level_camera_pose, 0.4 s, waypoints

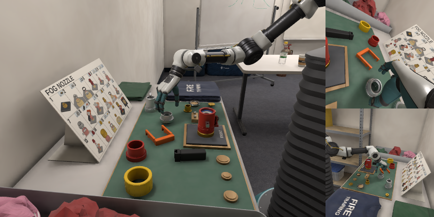R 20 399 886, 1 100 0, -76 1 -65, 79, tips 15 0 125, 24 94 125, 7 94 125, -10 40 66, -21 39 59. Base. Camera 490, -1 42 91, 100 2 0
R505600472501600500424501435079t500500500i500500500m500500500r500500500l500500500 B500500500

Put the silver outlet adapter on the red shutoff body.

R502603474500600501421500438079l499500500
